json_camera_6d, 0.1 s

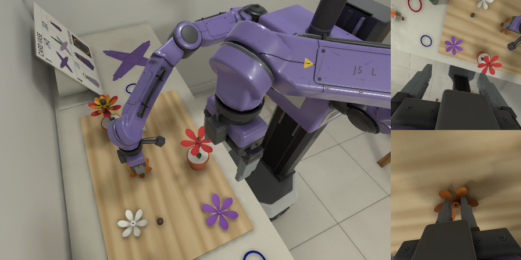R -193 128 803, -1 60 80, -39 -74 55, 21. L 60 43 449, -2 60 80, -51 -69 51, 94. Camera 1498, 2 -60 -80
{"right": {"position": [-0.193, 0.128, 0.803], "rotation": [-0.921, 0.303, -0.245, -0.390, -0.737, 0.552], "gripper": 0.021}, "left": {"position": [0.060, 0.043, 0.449], "rotation": [-0.857, 0.401, -0.322, -0.514, -0.690, 0.510], "gripper": 0.094}}

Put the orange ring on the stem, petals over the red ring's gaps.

{"right": {"position": [-0.193, 0.128, 0.803], "rotation": [-0.921, 0.303, -0.246, -0.390, -0.737, 0.553], "gripper": 0.021}, "left": {"position": [0.060, 0.043, 0.449], "rotation": [-0.857, 0.402, -0.323, -0.515, -0.689, 0.510], "gripper": 0.094}}
